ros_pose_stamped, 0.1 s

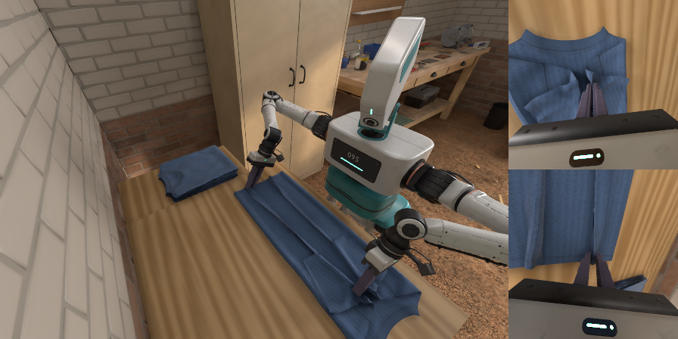R 431 -287 28, 50 0 -87, 87 0 50, 14. L 399 284 31, 37 0 -93, 93 0 37, 3. Base. Camera 793 389 743, -39 -67 -63, -84 53 -5
right_pose: {position: {x: 0.4315, y: -0.2870, z: 0.0280}, orientation: {x: 0.685, y: 0.682, z: 0.181, w: 0.183}}
right_gripper: {position: 0.0144}
left_pose: {position: {x: 0.3994, y: 0.2838, z: 0.0313}, orientation: {x: 0.695, y: 0.694, z: 0.133, w: 0.135}}
left_gripper: {position: 0.0035}
base: {forward: 0.0000, left: 0.0000, turn_left: 0.000}

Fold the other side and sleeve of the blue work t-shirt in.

right_pose: {position: {x: 0.4314, y: -0.2870, z: 0.0280}, orientation: {x: 0.684, y: 0.682, z: 0.181, w: 0.184}}
right_gripper: {position: 0.0194}
left_pose: {position: {x: 0.3993, y: 0.2839, z: 0.0312}, orientation: {x: 0.695, y: 0.694, z: 0.133, w: 0.135}}
left_gripper: {position: 0.0185}
